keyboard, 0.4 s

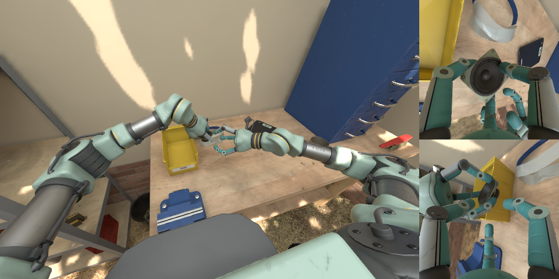R 40 418 434, -82 37 44, 33 93 -16, 55, tips 0 -35 147, 31 18 146, -31 18 146. L -19 436 478, 34 84 41, 26 -51 82, 40, tips 0 28 145, 27 -11 146, -25 -11 146. Camera 601, 0 69 72, 100 0 0

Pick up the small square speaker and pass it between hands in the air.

R> a5 w5 j1 L> a1 f1 q4 x15
